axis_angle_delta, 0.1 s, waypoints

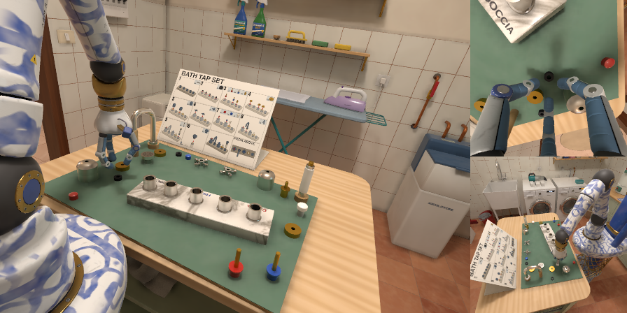R 413 197 71, 0 -1 -100, -61 79 -1, 34, tips 0 -25 147, 22 12 146, -22 13 147. Base. Camera -48 -334 440, 84 33 -44, 42 -90 13

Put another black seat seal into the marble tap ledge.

position: 0.0 0.0 -0.6; gripper: 3.4; thumb: 0.0 0.0 0.0; index: 0.0 0.0 0.1; middle: 0.0 0.0 0.0
